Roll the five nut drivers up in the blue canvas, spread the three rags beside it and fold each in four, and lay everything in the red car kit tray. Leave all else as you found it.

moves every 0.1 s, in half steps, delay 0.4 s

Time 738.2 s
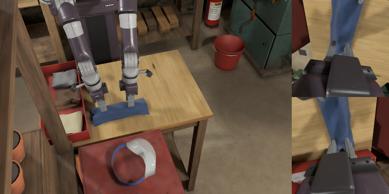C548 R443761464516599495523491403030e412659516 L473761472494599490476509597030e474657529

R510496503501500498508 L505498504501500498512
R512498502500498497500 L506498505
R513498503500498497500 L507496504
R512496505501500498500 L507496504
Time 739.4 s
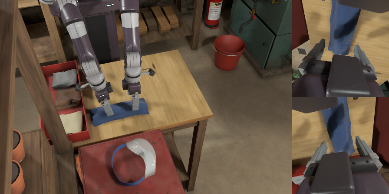C548 R449760465518598497524493403094e414661516 L477761473495599491476507597094e476656529

R500522503500500500500 L499522504
R500526503 L499524502
R499526502 L500524503502500501500
R499520502500500500500 L500520503
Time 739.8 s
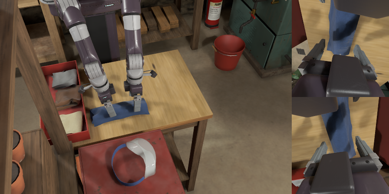C548 R452763466518598499524494403094e415665516 L479764474495600493476506597094e477659529

R499514502 L500516503
R500508503 L499508502
R499502504
hold
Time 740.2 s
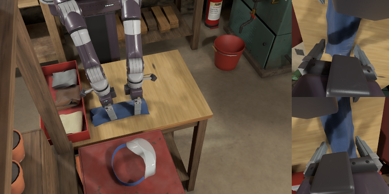C548 R452769466518598499524495403094e416671516 L479769474494600494476505597094e477664529

hold
R497498503500500500497 L499498504500500500497
hold
R499498504500500500497 L499498504
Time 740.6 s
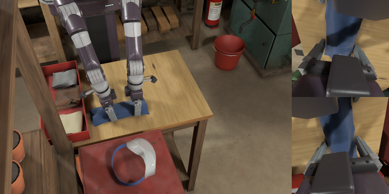C548 R452771466518598499524495403094e416674517 L479771474494600493476505597094e477667529

L499498504500500500497
R498498506500500500497 L499500504
L499500504500500500497
R499498504500500500497
